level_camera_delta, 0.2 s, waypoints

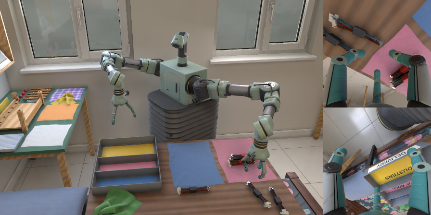R -258 809 1430, 0 100 0, 57 0 -82, 142, tips 0 -82 147, 71 41 147, -71 41 147. L 435 889 1019, 0 100 1, -97 0 26, 63, tips 0 39 147, 34 -20 147, -34 -19 147. Base. Camera 973, -1 47 88, 100 2 0

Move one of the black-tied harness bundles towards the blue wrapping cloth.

R500500500500500500500 L501509471499475500501t500500500i500500500m500500500 B500500500
